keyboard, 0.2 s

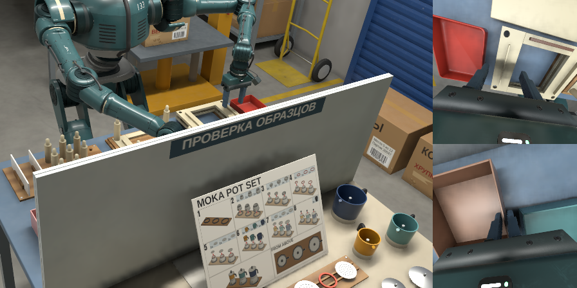R 21 1027 1136, 16 97 -20, -80 0 -61, 13. L 205 985 1665, 0 100 0, -81 0 -59, 66. Base. Camera 1067, 8 58 81, 99 -14 0

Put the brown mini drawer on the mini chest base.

R> x13
